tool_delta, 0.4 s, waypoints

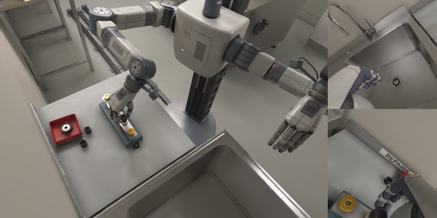R -123 709 463, 0 100 0, -82 0 -57, 19, tips 15 28 124, 23 62 125, 5 63 125, -10 42 56, -22 41 51. L 394 562 331, 0 100 0, 67 0 74, 96, tips 15 12 123, 21 -106 124, 4 -106 125, -13 -107 122, -28 -104 102. Base. Camera 1673, 4 81 58, 100 -5 0

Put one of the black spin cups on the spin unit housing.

R500499502501500499485t500513496i499494498m500494497r500501500l500500500 L500500500 B500500500
